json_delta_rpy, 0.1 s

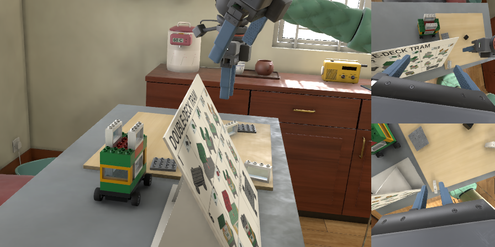R 730 70 210, 1 0 -100, -48 -88 -1, 29. L 789 305 349, 26 -43 -87, -67 -73 16, 110. Base. Camera 997 1031 440, -17 -94 -30, -99 16 5

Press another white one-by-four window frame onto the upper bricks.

{"right": {"position": {"x": -17.5, "y": 12.2, "z": -11.5}, "rotation": {"roll": -0.2, "pitch": 0.0, "yaw": -0.8}}}
